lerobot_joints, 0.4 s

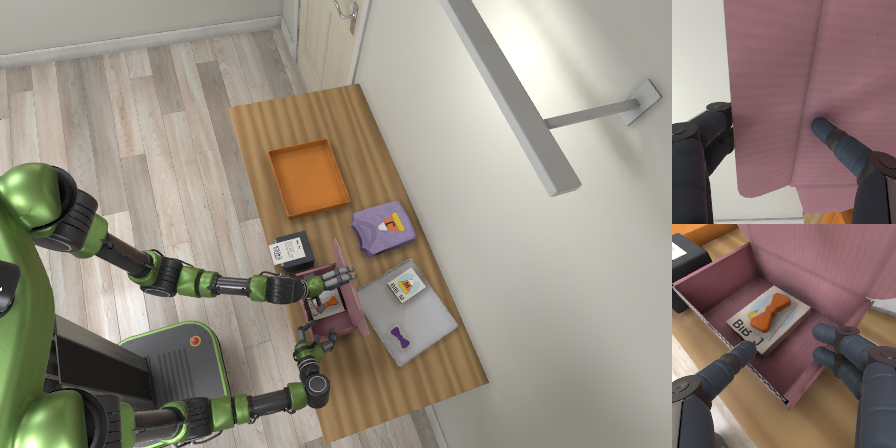R joints 6 13 73 64 -94 15, 618 -83 892, 59 60 -55, 72 -69 2, 50, tips 0 -34 145, 12 33 147, -12 33 146. L joints -25 15 89 -20 -62 28, 728 20 1037, 100 1 -7, -7 0 -100, 51, tips 0 33 145, 12 -35 147, -12 -35 147. Torso joints 692. Base. Camera 413 -317 2368, 23 35 -91, 94 -32 12
{"right_j1.pos": 5.6, "right_j2.pos": 13.0, "right_j3.pos": 73.0, "right_j4.pos": 64.0, "right_j5.pos": -94.0, "right_j6.pos": 15.5, "right_grip.pos": 39, "right_thumb_x.pos": 0.0, "right_thumb_y.pos": -33.7, "right_thumb_z.pos": 145.3, "right_index_x.pos": 11.5, "right_index_y.pos": 32.9, "right_index_z.pos": 146.6, "right_middle_x.pos": -11.5, "right_middle_y.pos": 33.2, "right_middle_z.pos": 146.1, "left_j1.pos": -25.1, "left_j2.pos": 14.9, "left_j3.pos": 88.6, "left_j4.pos": -20.3, "left_j5.pos": -62.0, "left_j6.pos": 28.3, "left_grip.pos": 40, "left_thumb_x.pos": 0.0, "left_thumb_y.pos": 33.1, "left_thumb_z.pos": 144.8, "left_index_x.pos": 11.5, "left_index_y.pos": -34.8, "left_index_z.pos": 146.9, "left_middle_x.pos": -11.5, "left_middle_y.pos": -34.9, "left_middle_z.pos": 146.9, "t1.pos": 692.4, "forward.pos": 0.0, "left.pos": 0.0, "turn_left.pos": 0.0}

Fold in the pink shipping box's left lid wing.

{"right_j1.pos": 5.5, "right_j2.pos": 13.3, "right_j3.pos": 71.8, "right_j4.pos": 64.1, "right_j5.pos": -93.9, "right_j6.pos": 16.0, "right_grip.pos": 40, "right_thumb_x.pos": 0.0, "right_thumb_y.pos": -34.0, "right_thumb_z.pos": 145.4, "right_index_x.pos": 11.5, "right_index_y.pos": 32.5, "right_index_z.pos": 146.7, "right_middle_x.pos": -11.5, "right_middle_y.pos": 33.1, "right_middle_z.pos": 146.6, "left_j1.pos": -26.6, "left_j2.pos": 10.9, "left_j3.pos": 77.8, "left_j4.pos": -48.6, "left_j5.pos": -33.8, "left_j6.pos": 54.6, "left_grip.pos": 39, "left_thumb_x.pos": 0.0, "left_thumb_y.pos": 34.8, "left_thumb_z.pos": 146.1, "left_index_x.pos": 11.5, "left_index_y.pos": -31.8, "left_index_z.pos": 145.9, "left_middle_x.pos": -11.5, "left_middle_y.pos": -31.8, "left_middle_z.pos": 146.9, "t1.pos": 691.9, "forward.pos": -0.1, "left.pos": 0.1, "turn_left.pos": 0.0}
